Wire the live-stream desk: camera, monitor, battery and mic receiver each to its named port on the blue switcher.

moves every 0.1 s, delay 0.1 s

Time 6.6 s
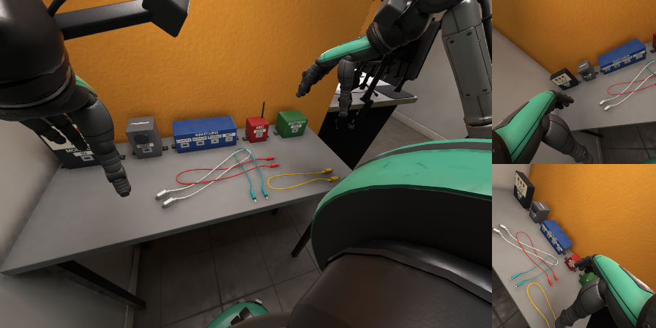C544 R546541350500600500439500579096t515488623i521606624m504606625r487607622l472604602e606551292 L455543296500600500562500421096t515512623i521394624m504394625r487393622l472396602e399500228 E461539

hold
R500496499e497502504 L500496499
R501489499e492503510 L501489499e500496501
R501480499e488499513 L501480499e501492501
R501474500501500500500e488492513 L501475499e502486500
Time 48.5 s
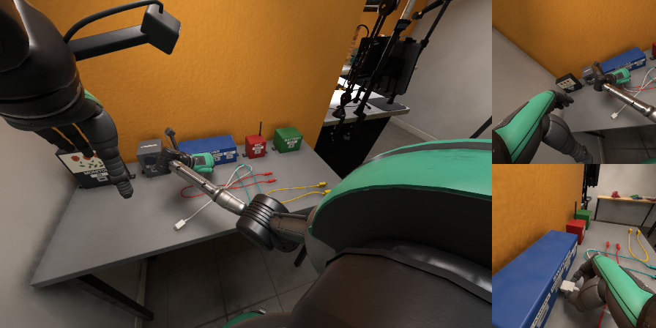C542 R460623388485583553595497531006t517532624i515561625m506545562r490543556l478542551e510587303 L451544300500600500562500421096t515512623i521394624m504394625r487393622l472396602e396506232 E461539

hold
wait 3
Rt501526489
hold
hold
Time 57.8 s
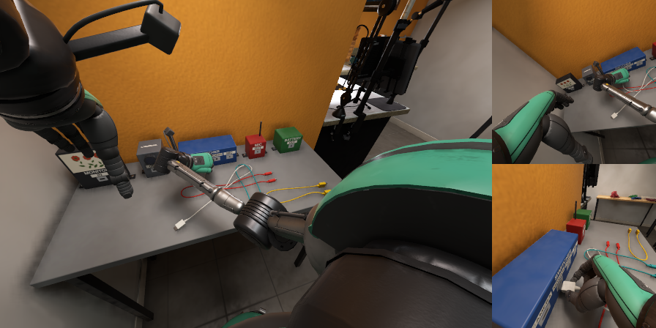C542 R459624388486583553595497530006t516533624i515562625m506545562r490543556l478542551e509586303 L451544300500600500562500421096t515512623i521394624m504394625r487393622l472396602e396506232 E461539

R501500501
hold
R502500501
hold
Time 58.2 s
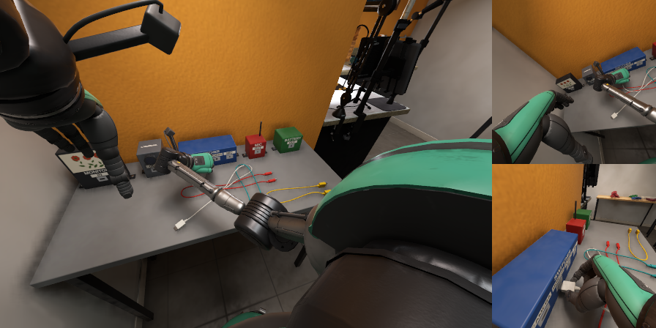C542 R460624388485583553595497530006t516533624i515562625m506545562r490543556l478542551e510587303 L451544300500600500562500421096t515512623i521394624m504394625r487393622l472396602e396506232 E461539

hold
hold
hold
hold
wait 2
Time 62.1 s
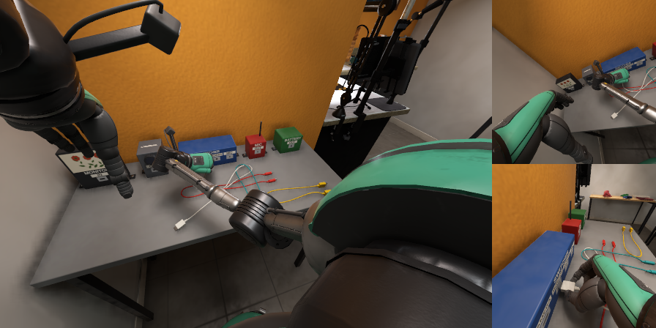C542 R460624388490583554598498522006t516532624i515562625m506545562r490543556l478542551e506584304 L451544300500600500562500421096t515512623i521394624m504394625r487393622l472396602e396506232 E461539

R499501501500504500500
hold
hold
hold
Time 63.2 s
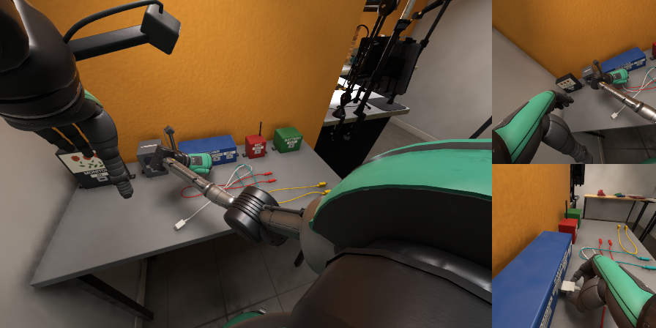C542 R460624388492583555598498517006t513533624i515562625m506545562r490543556l478542551e504582304 L451544300500600500562500421096t515512623i521394624m504394625r487393622l472396602e396506232 E461539

hold
Rt508538480
hold
hold
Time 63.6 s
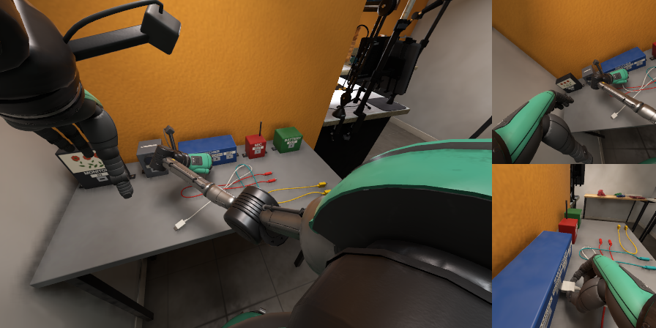C542 R460624388492583555598498517006t514533624i515562625m506545562r490543556l478542551e504582304 L451544300500600500562500421096t515512623i521394624m504394625r487393622l472396602e396506232 E461539

hold
hold
hold
hold
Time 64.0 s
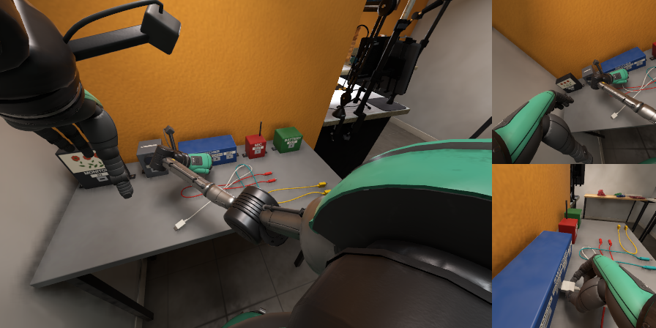C542 R460624388492583555598498517006t515532624i515562625m506545562r490543556l478542551e504582304 L451544300500600500562500421096t515512623i521394624m504394625r487393622l472396602e396506232 E461539

hold
hold
hold
hold
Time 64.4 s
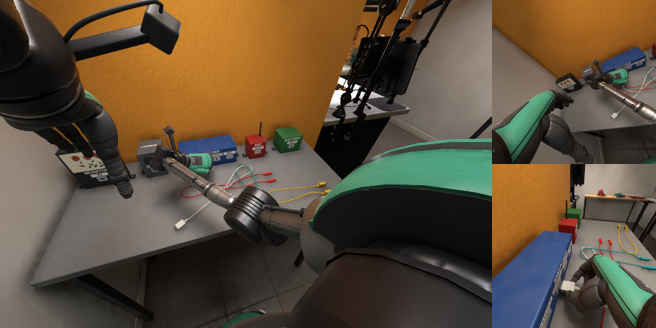C542 R460624388492583555598498517006t516532624i515562625m506545562r490543556l478542551e504582304 L451544300500600500562500421096t515512623i521394624m504394625r487393622l472396602e396506232 E461539

hold
R499500502500502500500
R499500503500503500500
R499499503
hold
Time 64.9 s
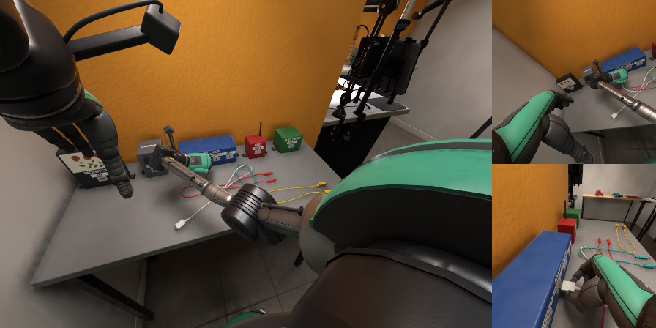C542 R459624388494583555599498515006t515532624i515562625m506545562r490543556l478542551e502580305 L451544300500600500562500421096t515512623i521394624m504394625r487393622l472396602e396506232 E461539

hold
hold
hold
hold
hold
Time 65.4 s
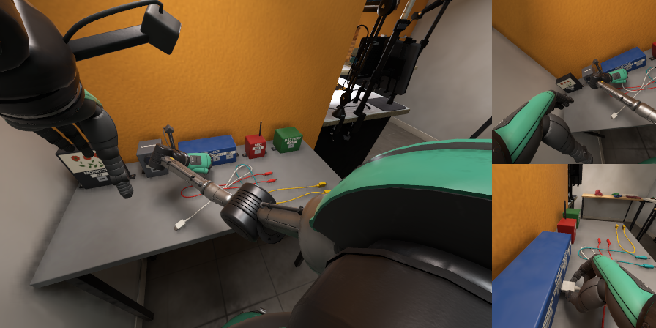C542 R459624388494583555599498515006t516532624i515562625m506545562r490543556l478542551e502580305 L451544300500600500562500421096t515512623i521394624m504394625r487393622l472396602e396506232 E461539

hold
hold
hold
hold
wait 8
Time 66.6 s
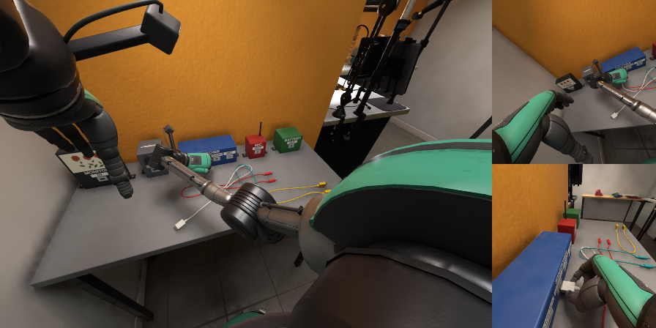C542 R459624388494583555599498515006t516532624i515562625m506545562r490543556l478542551e502580305 L451544300500600500562500421096t515512623i521394624m504394625r487393622l472396602e396506232 E461539

hold
hold
hold
hold
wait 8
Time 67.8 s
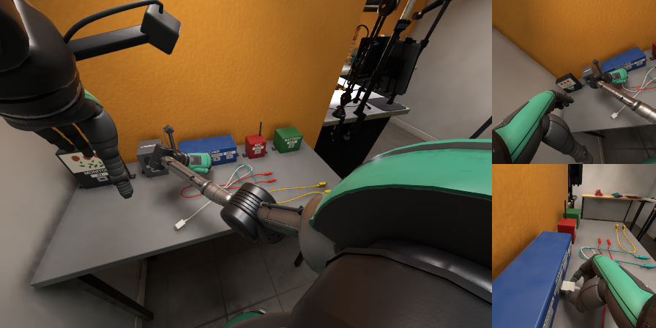C542 R459624388494583555599498515006t516532624i515562625m506545562r490543556l478542551e502580305 L451544300500600500562500421096t515512623i521394624m504394625r487393622l472396602e396506232 E461539

hold
hold
hold
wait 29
R499500503500501500500
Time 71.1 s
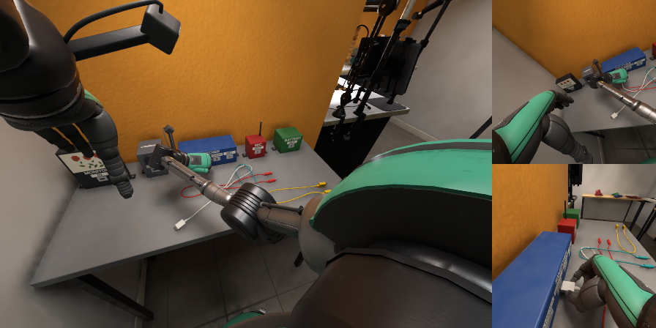C542 R459624388494583555599498515006t516532624i515562625m506545562r490543556l478542551e502580305 L451544300500600500562500421096t515512623i521394624m504394625r487393622l472396602e396506232 E461539

R498500504
R498500504500501500500
R499501504500502500500
R499500503
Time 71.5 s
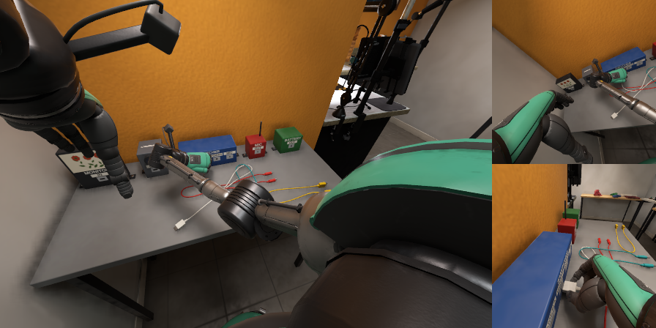C542 R459624389495583555599498513006t513533623i515562625m506545562r490543556l478542551e500578306 L451544300500600500562500421096t515512623i521394624m504394625r487393622l472396602e396506232 E461539

hold
hold
hold
hold
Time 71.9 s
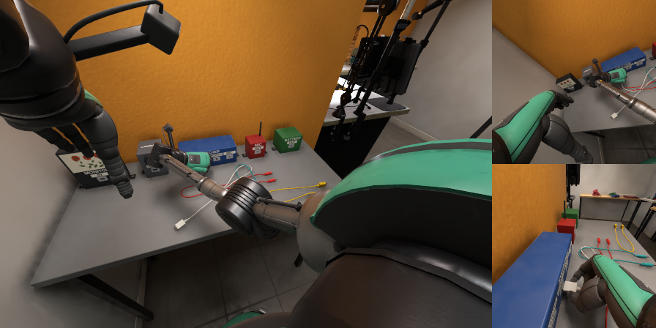C542 R458624389495583555599498512006t513533623i515562625m506545562r490543556l478542551e500577306 L451544300500600500562500421096t515512623i521394624m504394625r487393622l472396602e396506232 E461539

hold
hold
hold
Rt510538480
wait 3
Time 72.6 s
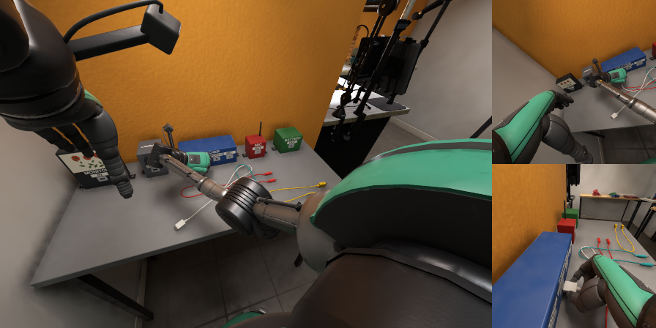C542 R458624389495583555599498512006t513533623i515562625m506545562r490543556l478542551e500577306 L451544300500600500562500421096t515512623i521394624m504394625r487393622l472396602e396506232 E461539

hold
hold
R500501503
R499501504500501500500e499493506
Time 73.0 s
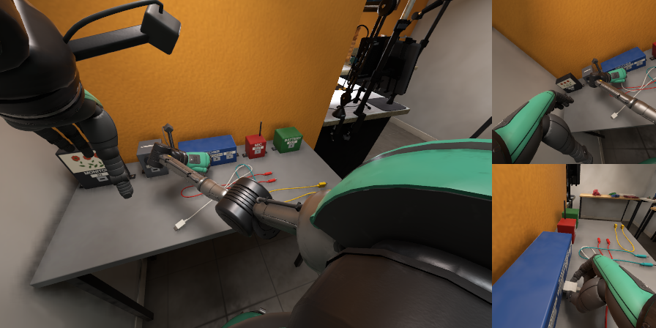C542 R458624389495583555599498512006t513533623i515562625m506545562r490543556l478542551e500577306 L451544300500600500562500421096t515512623i521394624m504394625r487393622l472396602e396506232 E461539

R499500505t511538480e498491507
R499500505501501500500e497491506
Re498493504
R500501505
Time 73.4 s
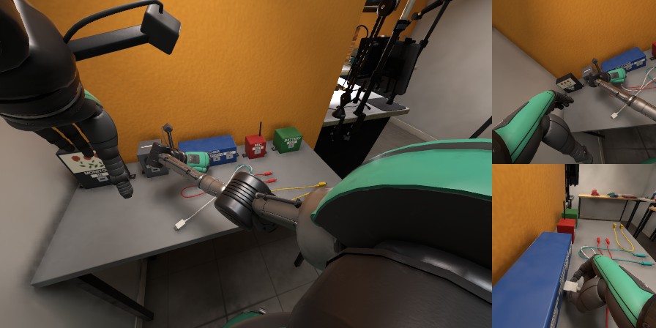C542 R458624390496583556599497511006t513533623i515562625m506545562r490543556l478542551e499575308 L451544300500600500562500421096t515512623i521394624m504394625r487393622l472396602e396507232 E461539

R500501505500500500500
hold
hold
R501500505500497500500
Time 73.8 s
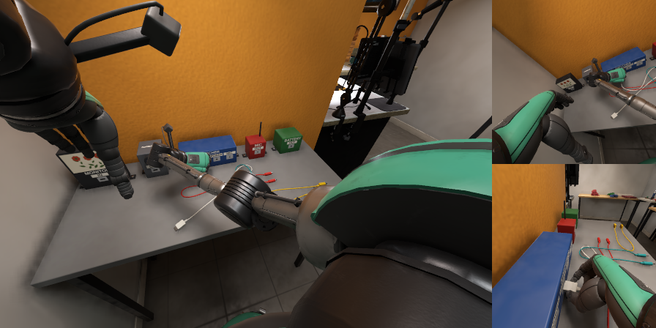C542 R458624390496583555599497511006t514533623i515562625m506545562r490543556l478542551e499574309 L451544300500600500562500421096t515512623i521394624m504394625r487393622l472396602e396507232 E461539

R502500506500494500500
R501500506
hold
R500501505
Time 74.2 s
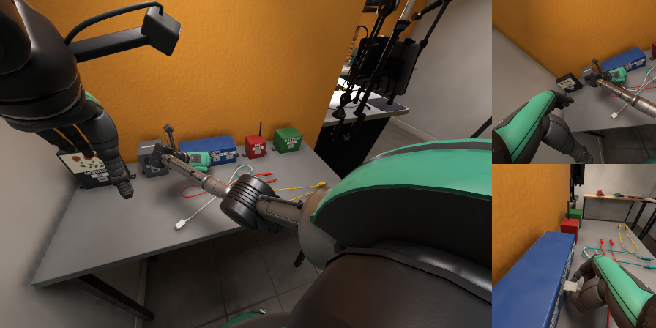C542 R458624391493583555599498516006t513533623i515562625m506545562r490543556l478542551e501577309 L451544300500600500562500421096t515512623i521394624m504394625r487393622l472396602e396507232 E461539

Rt512538480i509461477
hold
R500500506
R500500508
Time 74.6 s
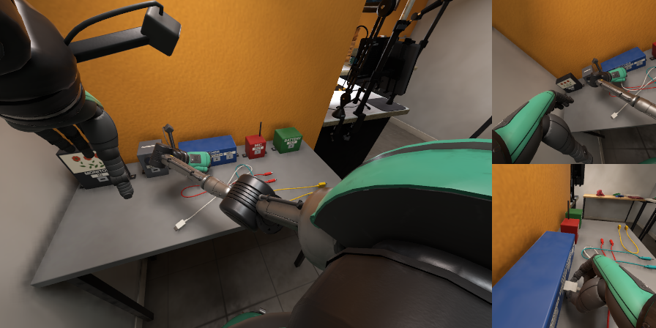C542 R458624391493583555599497516006t514533623i515562625m506545562r490543556l478542551e502577309 L451544300500600500562500421096t515512623i521394624m504394625r487393622l472396602e396507232 E461539

hold
hold
hold
R500500502t513532485i507467483
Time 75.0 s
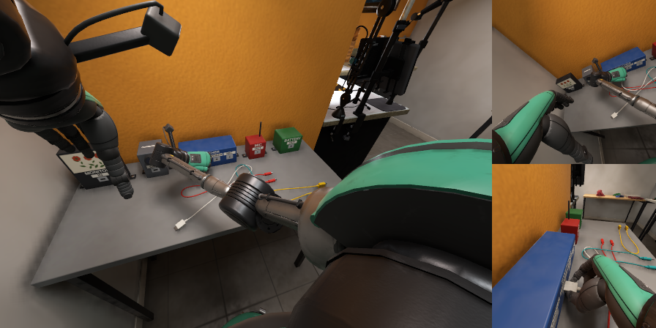C541 R458624391493583555599497516006t513533623i515562625m506545562r490543556l478542551e501576309 L451544300500600500562500421096t515512623i521394624m504394625r487393622l472396602e396507232 E461539

R501500499t513525490i505473488
R500500499t512520492i504478491
R500499500500500500500t511517494i503481493
Rt509515495i502483494
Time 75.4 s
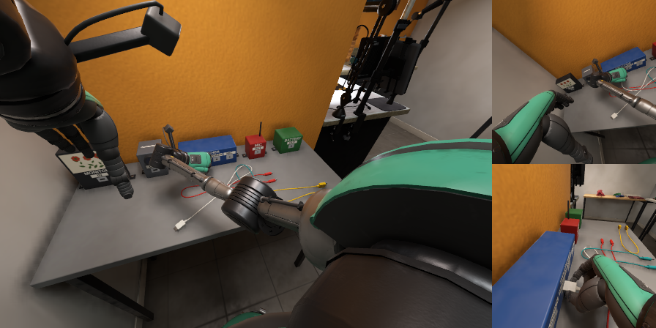C542 R458624390493583555599497516007t515532624i516562625m506545562r490543556l478542551e503578307 L451544300500600500562500421096t515512623i521394624m504394625r487393622l472396602e396507232 E461539

Rt507514496i501485495
Rt505510498i501489497
R500499500t502504499i501496499
Rt500500499i501500500
R501493496t500499500i501501500
R503485491t500499500
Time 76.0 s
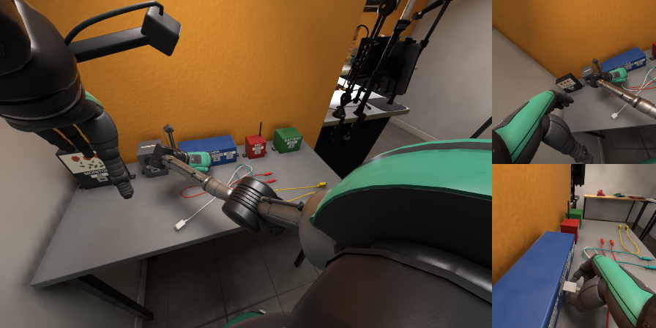C542 R458624390493583555599498516010t515530624i516563626m506545562r490543556l478542551e503579307 L451544300500600500562500421096t515512623i521394624m504394625r487393622l472396602e396507232 E461539

R506483481
R509485471i499500500m500499503r500498502l500499502
R511486465i499501500m500499506r500499504l501497503
R511487466m500499504r500497505l501498505
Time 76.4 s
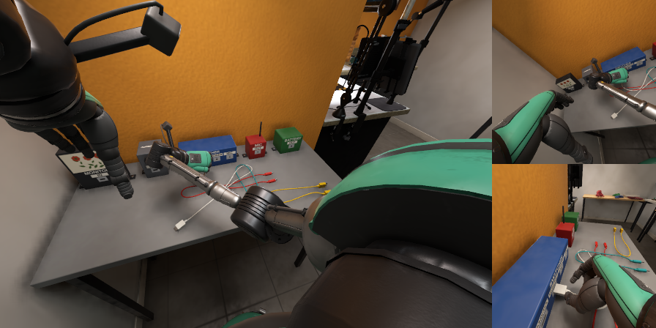C542 R461617381493583555599498516010t515529624i516564625m507545564r490542557l478541552e511587303 L451544300500600500562500421096t515512623i521394624m504394625r487393622l472396602e396507232 E461539

R507493479m500499506r500499506l500499503
R503498493m500500504l500500502
R500500499m500501504r500501503l500500502
Rm500500502r500500502
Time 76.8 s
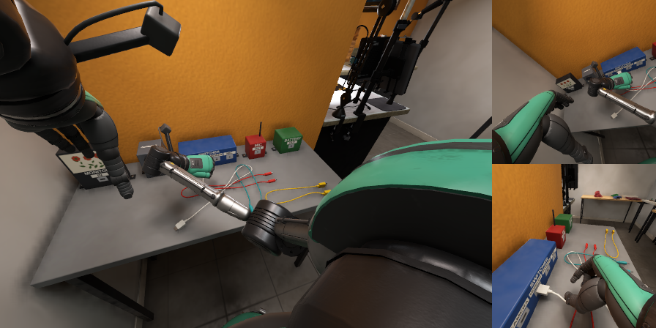C542 R464614374493583555599498516010t515529624i516565625m507544571r490540563l478539556e513590301 L451544300500600500562500421096t515512623i521394624m504394625r487393622l472396602e396507232 E461539

Rm500500502r500500502l501500502
hold
Rm500500502r500500501l500500502 B500499500
R500500500500499500500l500500501 B500495498
Rl500500501 B499489496
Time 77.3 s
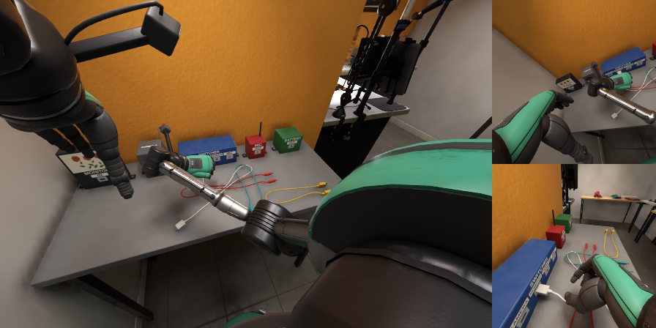C542 R464614374493583555599498516010t515529624i515565625m507544573r490540566l479539559e514590302 L451544300500600500562500421096t515512623i521394624m504394625r487393622l472396602e397507232 E461539

B499483494
B499478492
B498473490
B498468488
